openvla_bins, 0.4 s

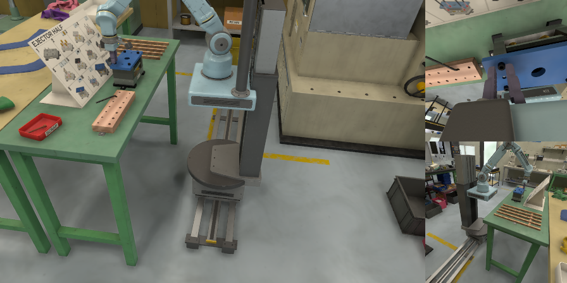R -455 -375 1448, -5 78 63, 13 -62 77, 16. Base. Camera 1597, 4 -77 -63

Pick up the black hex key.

135 144 89 133 84 91 56 128 128 128
